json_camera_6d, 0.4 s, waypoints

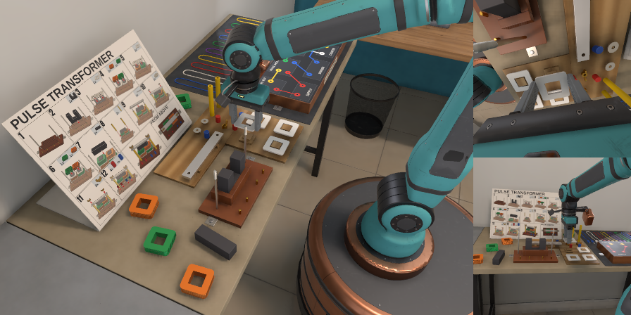R 25 -93 1022, 4 66 75, -91 -29 30, 57. Camera 726, 0 -71 -70
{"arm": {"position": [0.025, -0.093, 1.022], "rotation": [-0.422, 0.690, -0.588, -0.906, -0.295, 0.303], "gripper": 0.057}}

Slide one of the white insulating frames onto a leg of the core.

{"arm": {"position": [0.016, -0.120, 0.933], "rotation": [-0.418, 0.693, -0.588, -0.908, -0.295, 0.298], "gripper": 0.047}}
